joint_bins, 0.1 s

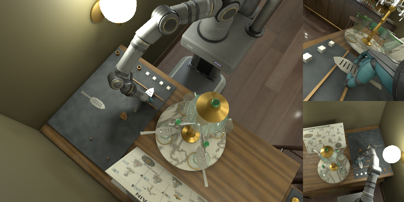R joints 32 76 22 56 8 78 -110, 477 -80 33, -29 0 -96, -1 100 0, 21, tips 14 16 91, 14 61 91, 5 37 58. Torso joints 585. Base. Camera 770 177 1044, -27 -21 -94, -61 80 0

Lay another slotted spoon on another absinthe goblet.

129 123 129 132 129 129 129 53 128 128 128 128 128 128 128 128 128 128 128 128 128
